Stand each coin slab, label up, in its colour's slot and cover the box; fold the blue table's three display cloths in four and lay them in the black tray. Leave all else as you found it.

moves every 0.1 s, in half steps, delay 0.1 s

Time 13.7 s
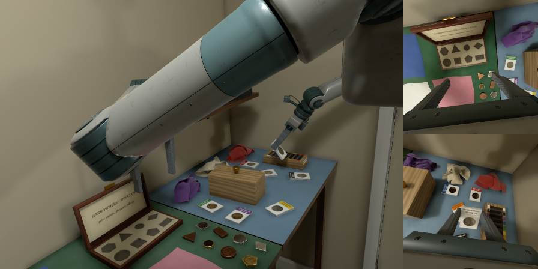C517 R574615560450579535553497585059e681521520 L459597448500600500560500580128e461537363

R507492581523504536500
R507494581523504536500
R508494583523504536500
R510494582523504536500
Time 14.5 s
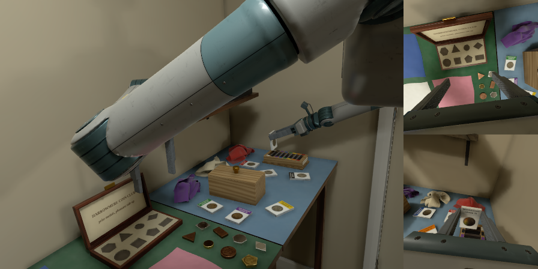C517 R577613588425540553557499582059e682545501 L459597448500600500560500580128e461537363

R501528519
R500528506
hold
hold
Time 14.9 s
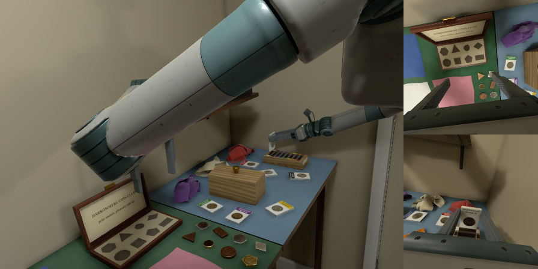C517 R578618593423530556558500581059e676554498 L459597448500600500560500580128e461537363

hold
R501498497
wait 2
R499500498
R497504499
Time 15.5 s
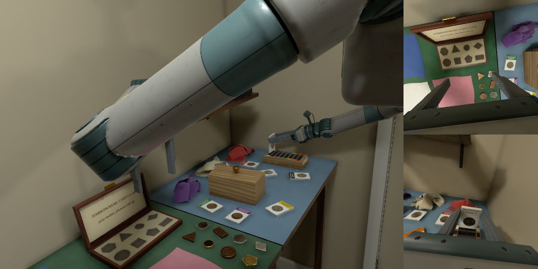C517 R578619593423531556559500581059e675555498 L459597448500600500560500580128e461537363

R496508500
R496508500
R496504500
hold
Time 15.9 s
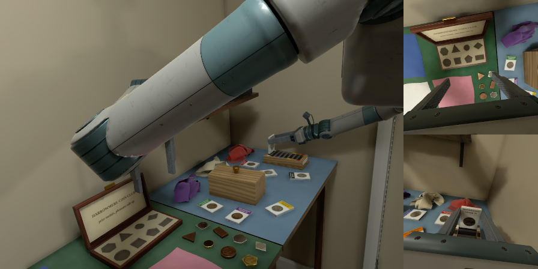C517 R577621594423530556559500581059e673555498 L459597448500600500560500580128e461537363

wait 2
R501498497
R501502497
R501504497
R500508496
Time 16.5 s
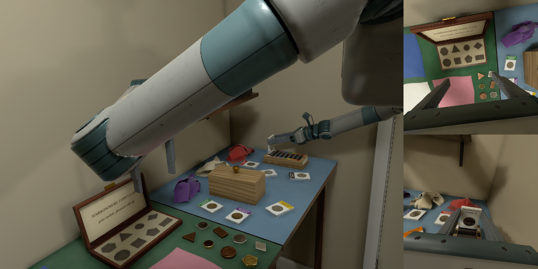C517 R577621594423531556559500581059e673556498 L459597448500600500560500580128e461537363

R500508496
R501508497
R501506497
R501504497
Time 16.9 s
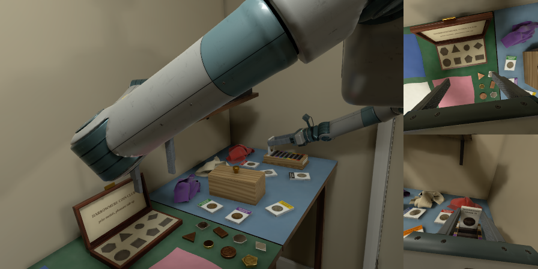C517 R577623594423531556559500581059e671557498 L459597448500600500560500580128e461537363

hold
hold
hold
R501500497
R501504497
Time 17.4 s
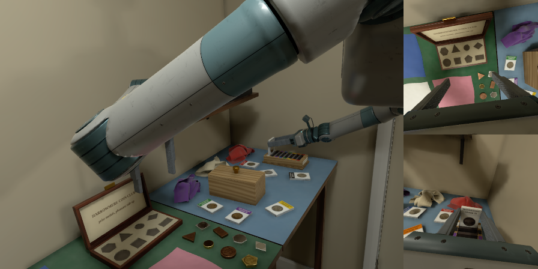C517 R577624594423531556559500581059e671557498 L459597448500600500560500580128e461537363

R501510497
R501514497
R500518496
R500518496
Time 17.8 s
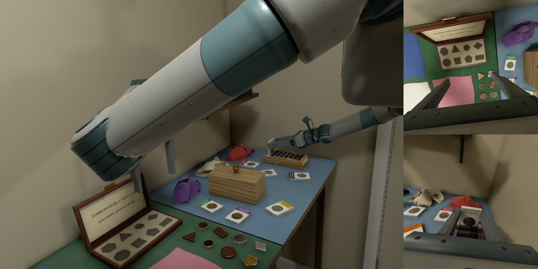C517 R577626594423530556559500581059e669558498 L459597448500600500560500580128e461537363

R501516497
R499510498
hold
hold
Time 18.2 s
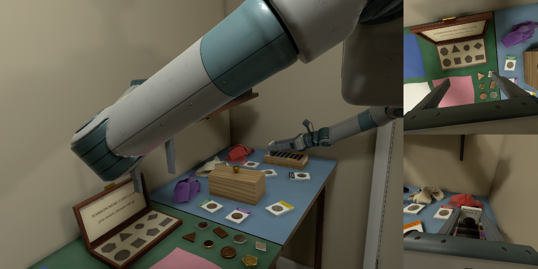C517 R577629594423530556559500581059e667560497 L459597448500600500560500580128e461537363

R501498497
hold
hold
R501500497
R501504497
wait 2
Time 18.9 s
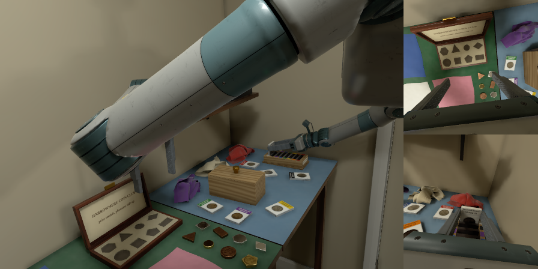C517 R577630594423530556559500581059e667560497 L459597448500600500560500580128e461537363

hold
R501504497499500498517
hold
hold
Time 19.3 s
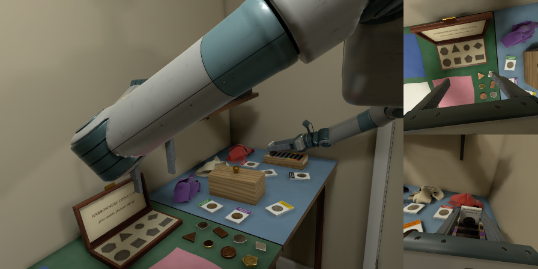C517 R577630593423531556559499581076e666560497 L459597448500600500560500580128e461537363

hold
hold
hold
hold
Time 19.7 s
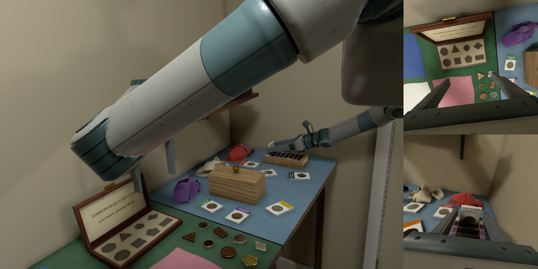C517 R577630594423531556559499581076e666560497 L459597448500600500560500580128e461537363

hold
hold
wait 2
R502482495
R506468493500500500504
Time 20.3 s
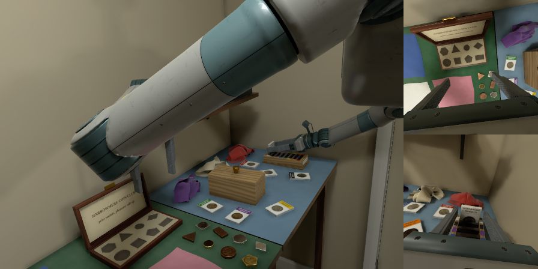C517 R577630594423531556559499581076e666560497 L459597448500600500560500580128e461537363

R510448488
R514436480
R516446470496496489500
R518464463491494476500
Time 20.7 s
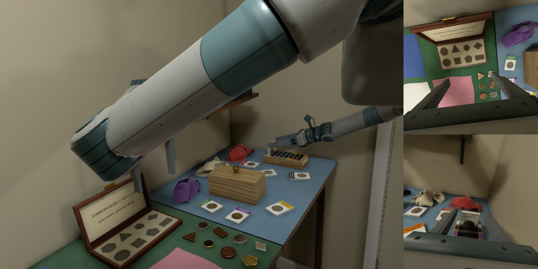C517 R579622592423531556559499581080e673557497 L459597448500600500560500580128e461537363

R520482456484492465500
R521494449483492462500
R524496446483492462500
R525498443483490462500
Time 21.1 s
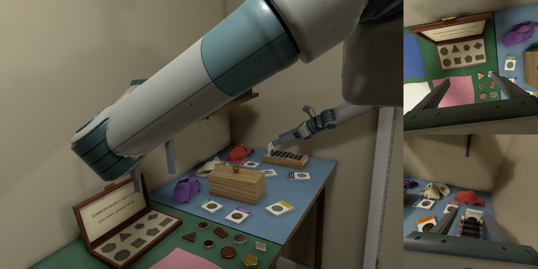C517 R582619585429550549555495583080e684542503 L459597448500600500560500580128e461537363

R525498443483490462500
R527500442482490460500
R526500445482492460500
R527500447482492460500
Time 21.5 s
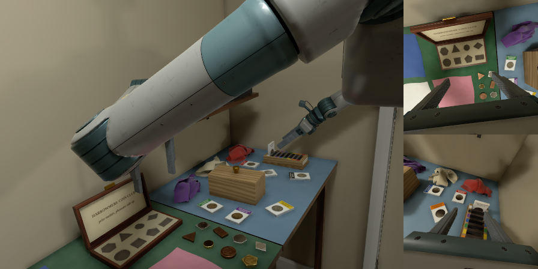C517 R585620575440570540549492587080e685522516 L459597448500600500559500580128e461537363

R527502449482492460500
R527502449482492460500
R522504446482492460500
R516506447480490460500
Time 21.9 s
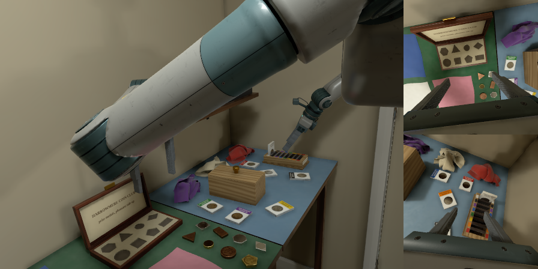C517 R589621567457585530544490590080e680507526 L459597448500600500560500580128e461537363

R511510446480490460500
R508510450480490460500
R505512451482492460500
R502512454482492460500
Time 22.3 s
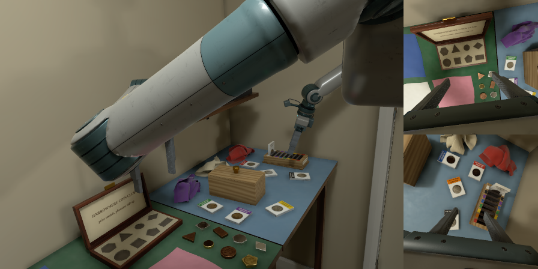C517 R591623559477596518536491593080e675508529 L459597448500600500560500580128e461537363

R500514455482492460500
R499514458482492460500
R497514458483492462500
R498516460483492462500
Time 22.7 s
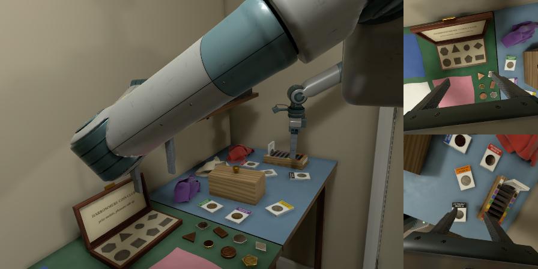C517 R591625552500600507530494595080e667517530 L459597448500600500560500580128e461537363

R498516462482492460500
R500516466485492461500
R498518467486492465500
R497524471489494470500
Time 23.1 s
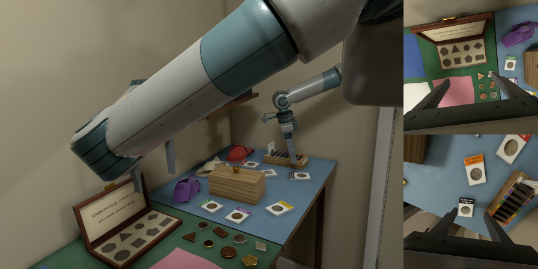C517 R591629546522597497524498597080e654528531 L459597448500600500560500580128e461537363

R498540477492496479500
R499552485
R501552491
R500542496
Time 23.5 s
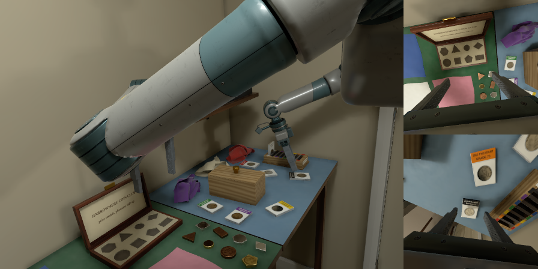C517 R590636543533594492522500598080e644536530 L459597448500600500560500580128e461537363

R500524496
hold
hold
hold
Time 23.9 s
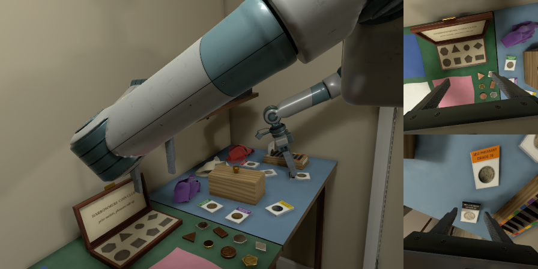C517 R590641542533594493522500598080e642539528 L459597448500600500560500580128e461537363

hold
R501504497
R499510498500500500497
R499520498
R499524498
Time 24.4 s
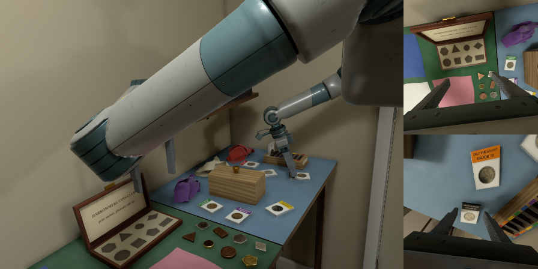C517 R590642542533594493522500598077e641539528 L459597448500600500560500580128e461537363

R501524497
R500520496
hold
hold
